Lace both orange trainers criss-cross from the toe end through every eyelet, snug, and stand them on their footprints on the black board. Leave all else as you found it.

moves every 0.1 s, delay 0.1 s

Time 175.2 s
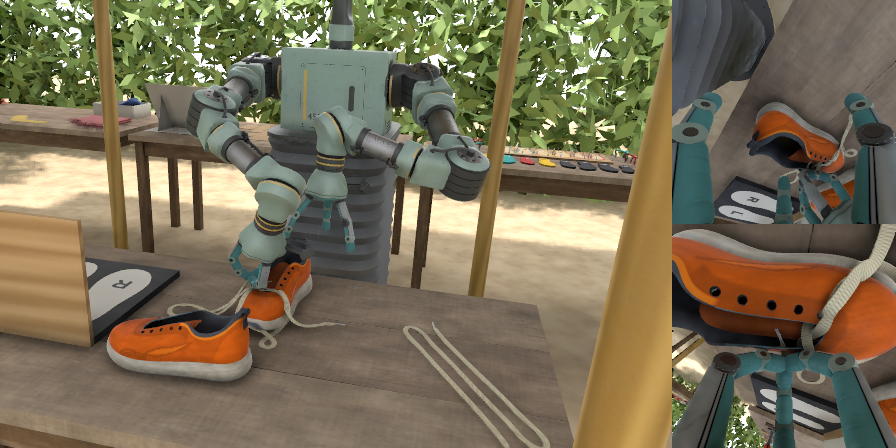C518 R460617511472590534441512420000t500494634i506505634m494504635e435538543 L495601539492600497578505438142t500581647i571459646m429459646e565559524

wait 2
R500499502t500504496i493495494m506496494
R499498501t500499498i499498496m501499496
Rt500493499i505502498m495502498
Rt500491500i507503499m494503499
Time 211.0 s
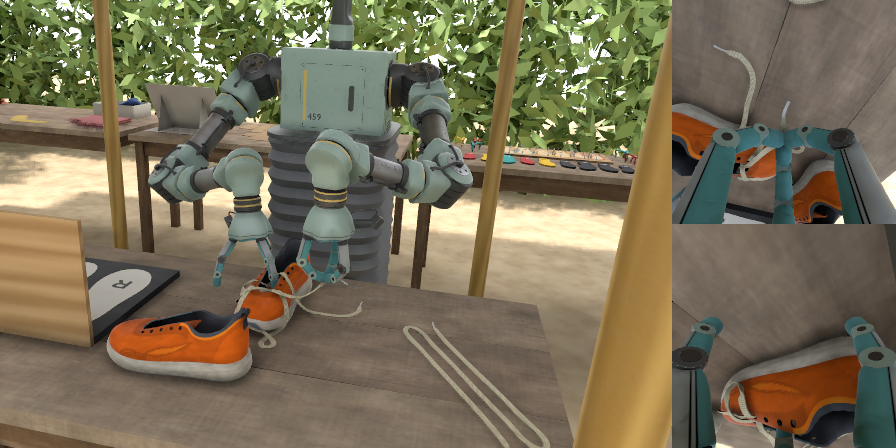C518 R459624530511599487598492517142t500418646i571541647m429541646e402585583 L499604489500600500567500426000t500506634i506496634m493496634e557562525

Rm502497502 L544448477500477500500
L548449477500478500500
L548449477500478500500
L545452478501479500500
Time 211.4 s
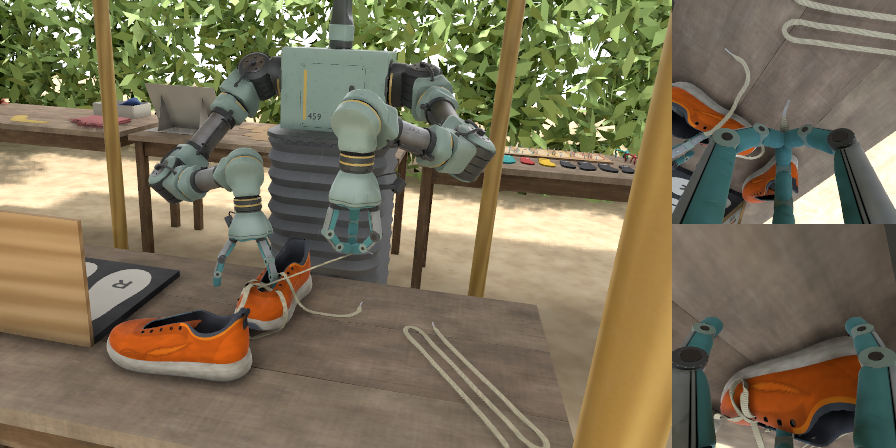C518 R459624530511599487598492517142t500418646i571541647m429541647e402584583 L511586481500600500584500446000t500506634i506496634m494496634e566546520

L532465485501485500500
L518481492500492499500
Rm505493503
hold
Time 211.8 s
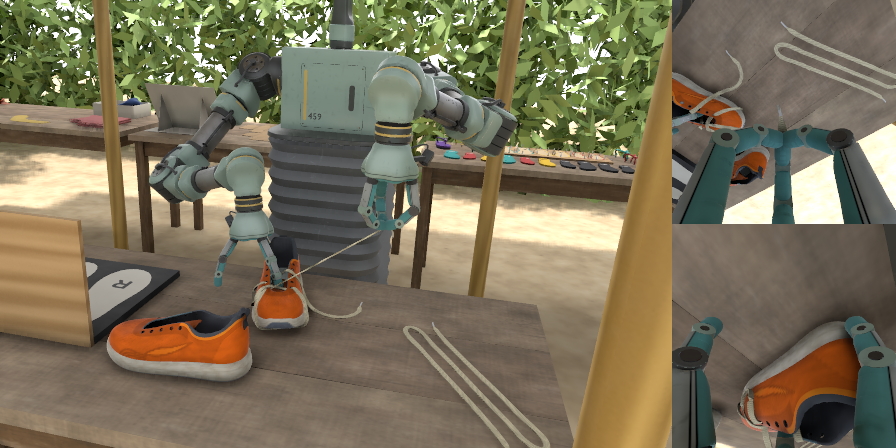C518 R460624530511599487598492518142t500418646i571540647m426546645e403584582 L523574475500600501593501464000t500505634i506495634m495495634e573535519

Rm508490504
Rm509489505
Rm509488505
Rm510488505
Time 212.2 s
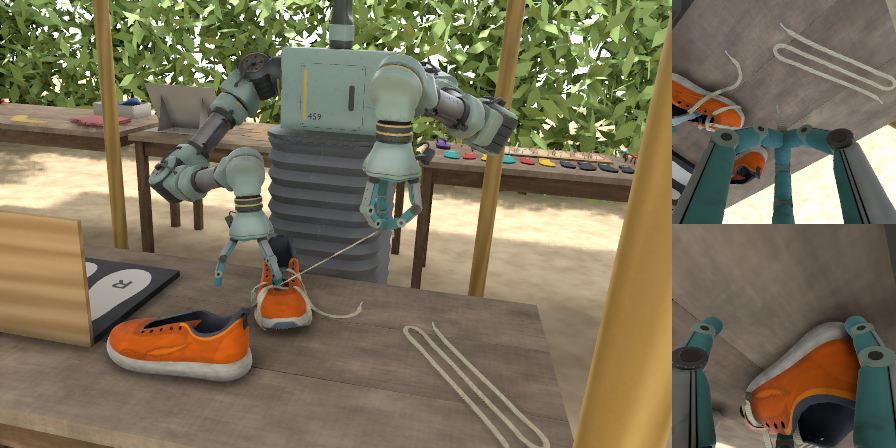C518 R460624530511599487598492518142t500418646i571540647m426545644e403584582 L523573474500600501593500464000t500505634i507495634m495495634e574534519

hold
Rm511489505
Ri499502500m511489506
Rm511490506
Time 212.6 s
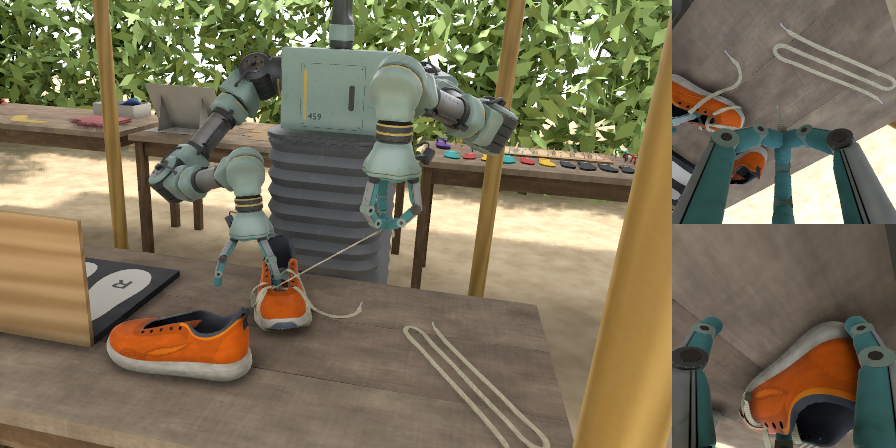C518 R460624530511599487598492518142t500418646i571540647m426542645e403584582 L523573474500600501593500464000t500505634i507495634m495495634e574534519

Rm512490506 L498503512
L495511528500499500500e510515505
Rm513490505 L492518542e515519507
Rm513490505 L489523550500498500500
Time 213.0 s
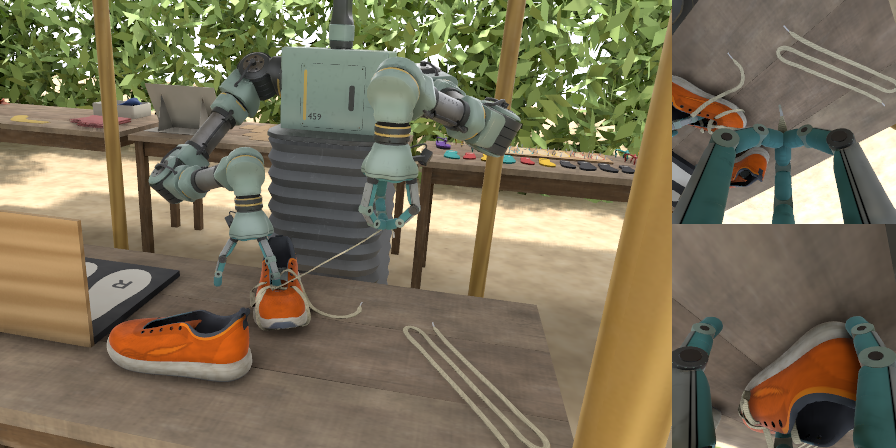C518 R460624530511599487598492518142t500418646i571541647m427540646e403584582 L523575479500600500594500465000t500506634i506495634m494495634e575535520

R499502503501503501500m513491505 L488523551
R501502505501506500500m513492505 L488524551500498500500
R503502507501509500500 L488523551
R504502507502511500500m513493505 L488523550501498500500
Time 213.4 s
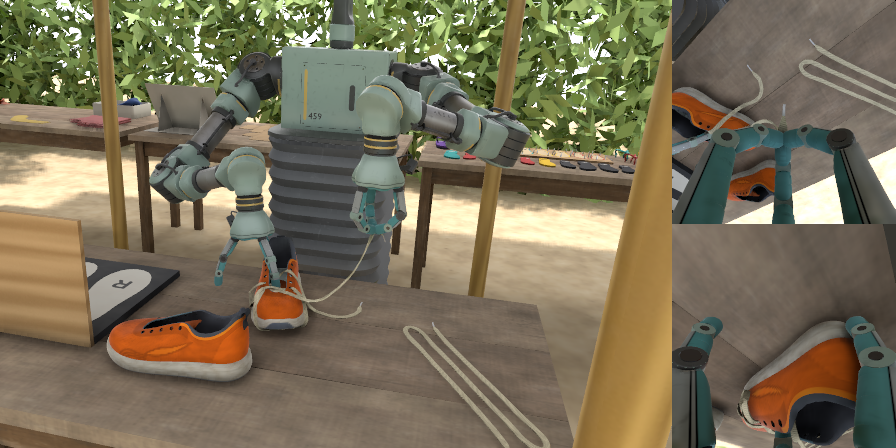C518 R460624530510599486599492515142t500418646i572541647m429539647e403584583 L520584496501600500594499467000t500506634i506496634m494496634e581541522

R506501508502511501500m512495505 L491517539
R506501507501511500500i498502500 L495509523
R507501508501511500500m511497504 L498502509
R507501507501511500500m510498503 L500500503500500500500
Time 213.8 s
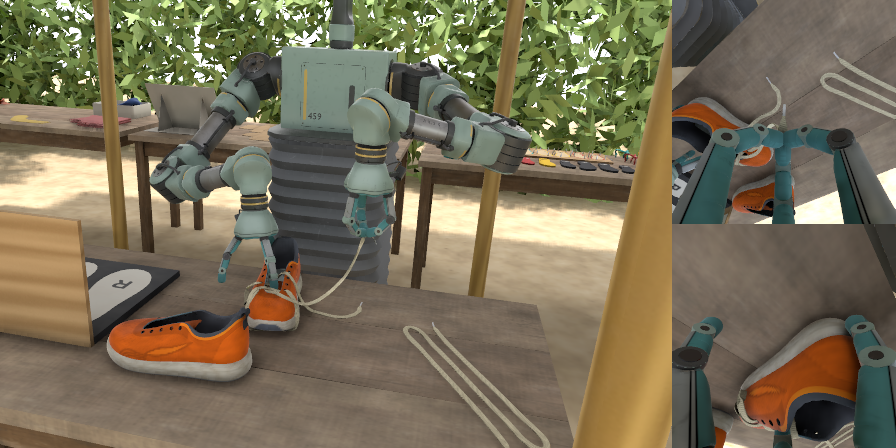C518 R462624532508599485600492503142t500418646i572540646m431537648e403584582 L517589507501600500595500468000t500506634i506496634m494496634e583544524

R508501507501511500500i497504500m509499503
R509501506501511500500i496504500m509500502e508504497
R507498506i496504500m508500502
R504493505i495505501m508501502 L500498501
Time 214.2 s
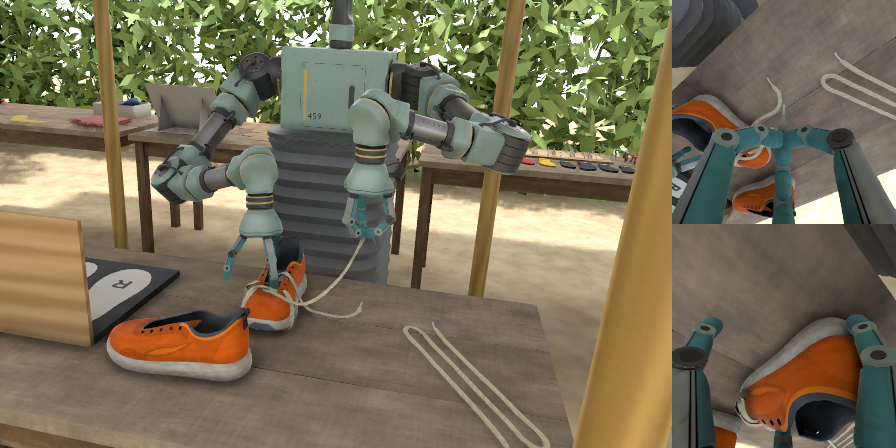C518 R464624533506599484599492491142t500418646i573540646m431538648e404584581 L517590508501600500595500469000t500506634i506496634m494496634e584545524

R500488503m507501502
R499485502501500499500m506501502
R498484502501499500500m505501501
R498484502501498500500i497499501m504501501
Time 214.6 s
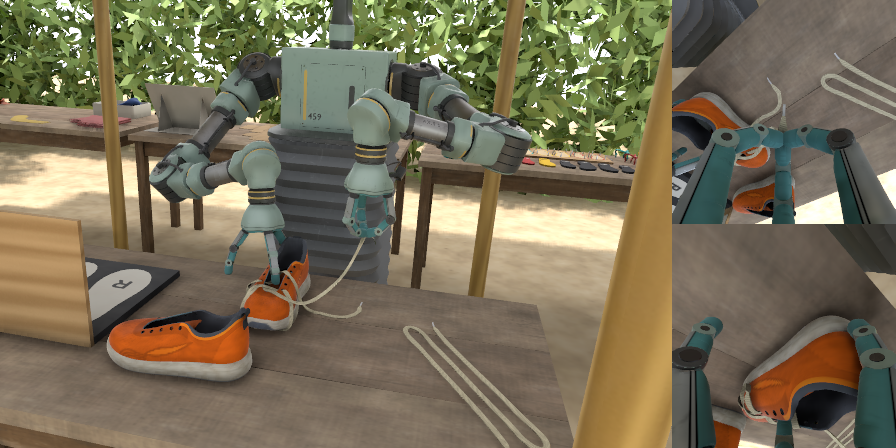C518 R464621534506599485599492489142t500418646i570544646m433540648e404583579 L517589508501600500595500468000t500506634i506496634m494496634e584545524

R499475501501498500500m502501500
R501464500i498498501m500501500
R503454500m498501499e494463474
R503450500i501498500m495500498e495459473
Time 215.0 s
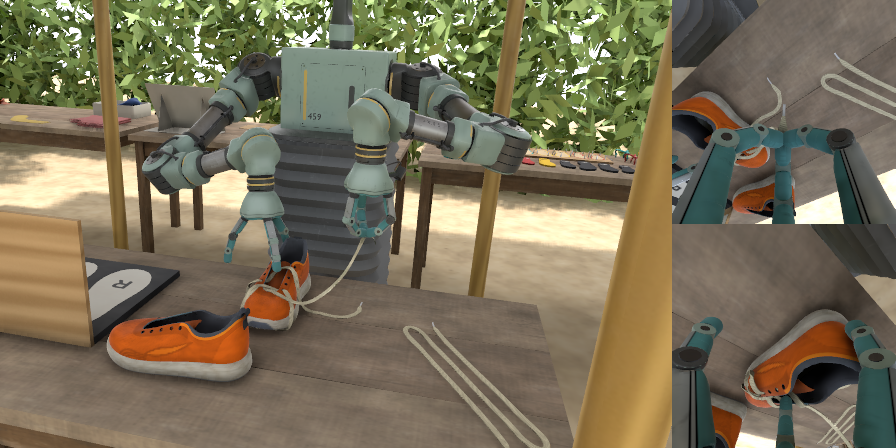C518 R464612534506599485599492491142t500418646i568543647m435541649e401576575 L517589508501600500595500468000t500506634i506496634m494496634e584545524

R502460501i502499499m495500498
R501476501i503499499
Rm498500499
hold
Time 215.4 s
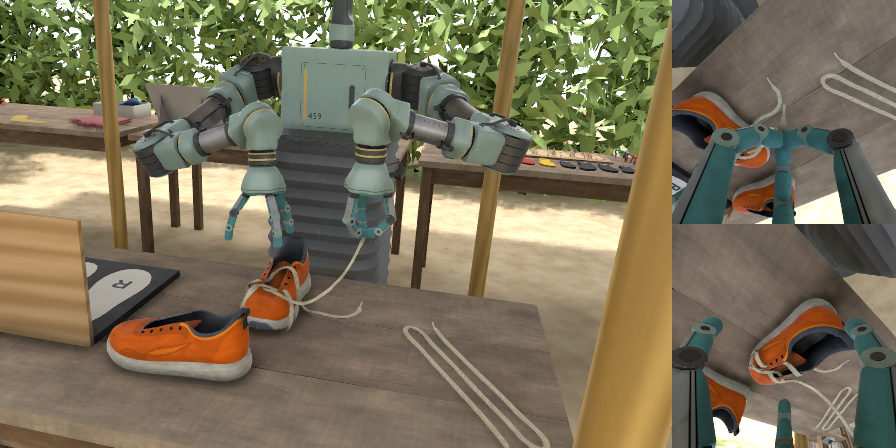C518 R465600534506599486599492491142t500418646i570541646m430541647e399564568 L517589508501600500595500468000t500506634i506496634m494496634e584545524

Rm499500500
hold
hold
R497499496501502498500t500502500i498499500m502499500
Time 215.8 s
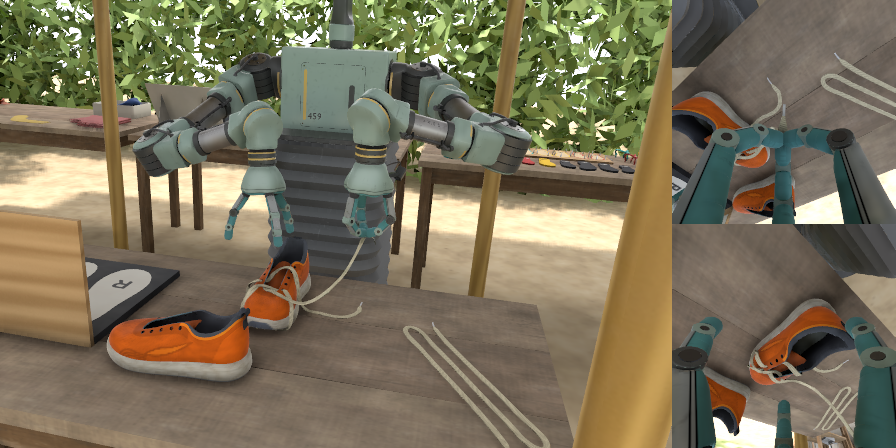C518 R465600534507599486599492491142t500418646i571541646m429541646e399564567 L517589508501600500595500468000t500506634i506496634m494496634e584545524

R493498491502503497500t500511500i491495500m509495500
R490498487503505495500t500513500i489494500m510494500
R489497486503505495500t500511500i490494500m510494500
R489498487503505495500t500507500i490494500m510494500
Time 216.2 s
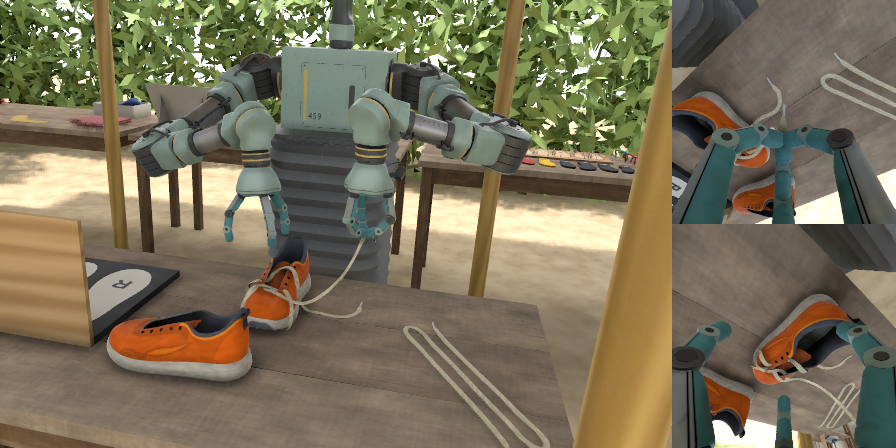C518 R463600531510599488599489487125t500430646i561535647m438536647e398565568 L517589508501600500595500468000t500506634i506496634m494496634e584545524

R490498487503505495500t500505500i490494500m510494500
R490498487504505495500t500505500i490494500m510494500
R490498487504505495500t500505500i490494500m510494500
R490497486503505495500t500507500i490494500m510494500e501504502
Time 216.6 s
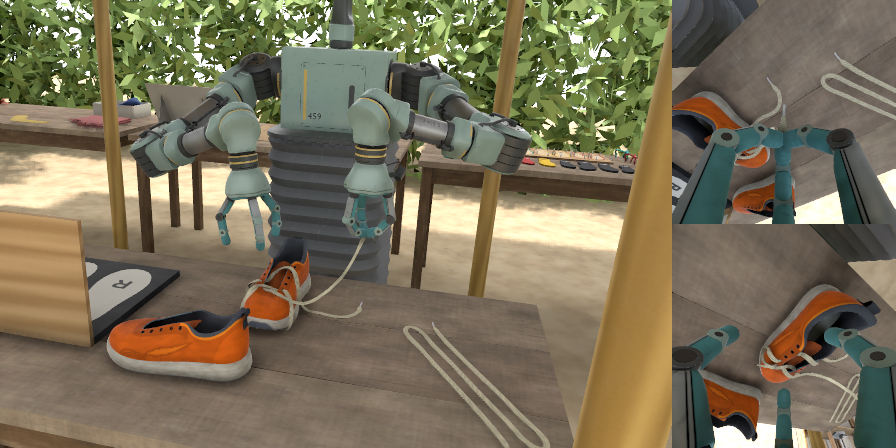C518 R459600526515598491597483481102t500437647i549529647m450529647e397565570 L517589508501600500595500468000t500506634i506496634m494496634e584545524

R490498487503505495500t500508500i490494499m510494500e501505502
R490498487503505495500t500509500i490494495m510494495e502505501
R490498487503505495500t500509500i490494491m510494491
R490497487503505495500t500509500i488493488m511494487
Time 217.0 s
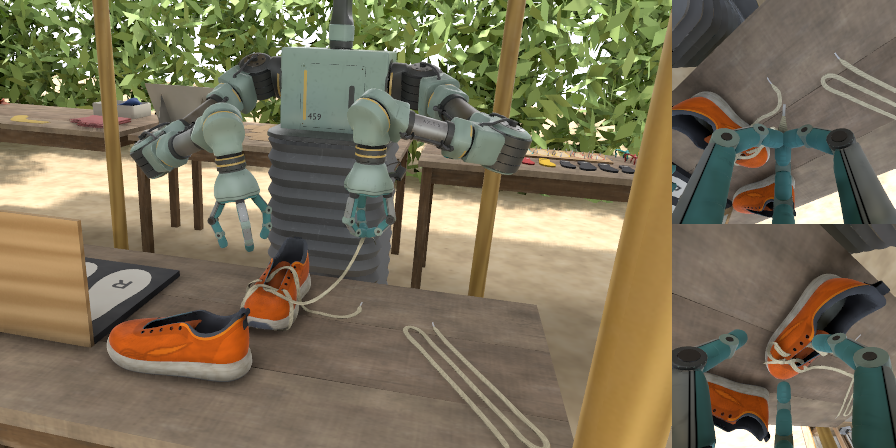C518 R456600521521598494594479474075t500447647i536521644m464521644e397566571 L517589508501600500595500468000t500506634i506496634m494496634e584545524

R490497486503505495500t500511495i490494491m510494490
R490498486504505495500t500512492i491495495m510495495
R490500486504506495500t500512489i492495498m509495498
R492503487505508493500t500513490i489493499m511494499
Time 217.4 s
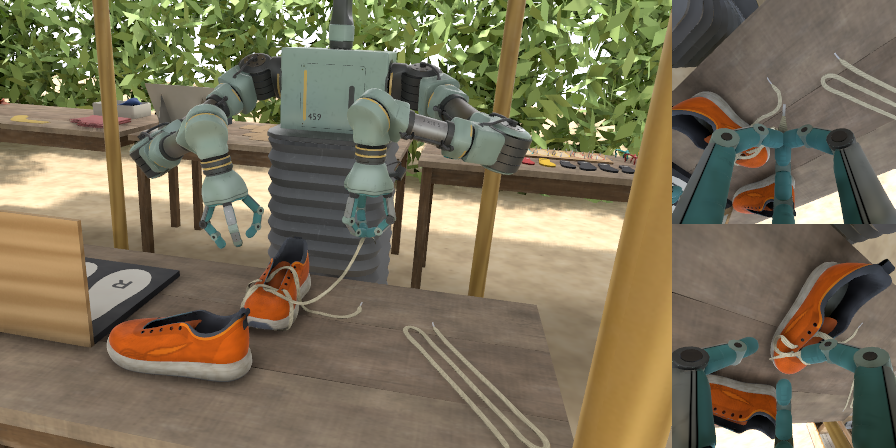C518 R452599516526596497591474468046t500462640i524514633m476514633e396566571 L517589508501600500595500468000t500506634i506496634m494496634e584545524

R494506488506509491500i490495500m509494500
R495509488508511489500t500507497i495498500m504497500
R496510488508511488500t500505500i497498500m503498500
R496510488508512488500t500505500
